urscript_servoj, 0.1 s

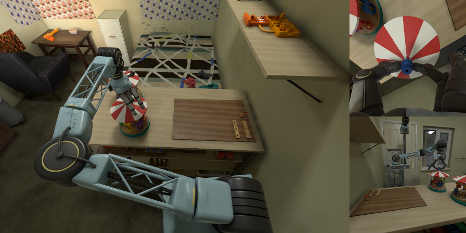R joints -80 79 -93 89 78 94 125, 649 434 255, 0 0 -100, -71 -70 1, 26, tips 0 -27 158, 30 110 168, 0 22 160, -30 111 168. Torso joints 534. Camera 15 198 898, 61 -5 -79, -8 -100 0
servoj([-1.3908, 1.3702, -1.6293, 1.5547, 1.3664, 1.6339, 2.1859])
rq_move(212)
set_thumb([0.000, -0.027, 0.158])
set_index([0.030, 0.110, 0.168])
set_middle([0.000, 0.022, 0.160])
set_ring([-0.030, 0.111, 0.168])
set_torso([0.534])

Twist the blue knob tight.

servoj([-1.3864, 1.3854, -1.6456, 1.5541, 1.3836, 1.6601, 2.5464])
rq_move(238)
set_thumb([0.000, -0.025, 0.157])
set_index([0.030, 0.108, 0.168])
set_middle([0.000, 0.020, 0.159])
set_ring([-0.030, 0.109, 0.169])
